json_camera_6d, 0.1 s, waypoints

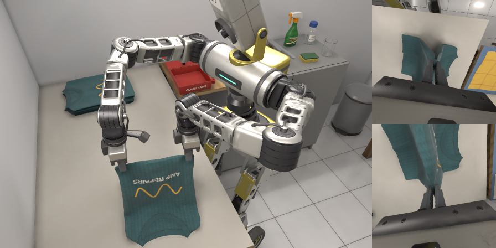R -202 134 935, 1 74 68, 21 66 -72, 7. L 7 103 967, 0 74 68, 21 66 -72, 7. Base. Camera 1748, -1 -73 -68
{"right": {"position": [-0.202, 0.134, 0.935], "rotation": [0.978, -0.145, 0.149, 0.208, 0.662, -0.721], "gripper": 0.007}, "left": {"position": [0.007, 0.103, 0.967], "rotation": [0.978, -0.143, 0.150, 0.207, 0.662, -0.720], "gripper": 0.007}, "base": [0.000, 0.000, 0.000]}

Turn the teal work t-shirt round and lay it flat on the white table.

{"right": {"position": [-0.203, 0.133, 0.935], "rotation": [0.977, -0.148, 0.153, 0.213, 0.661, -0.720], "gripper": 0.008}, "left": {"position": [0.006, 0.102, 0.964], "rotation": [0.979, -0.146, 0.143, 0.204, 0.665, -0.719], "gripper": 0.008}, "base": [0.000, 0.000, 0.000]}
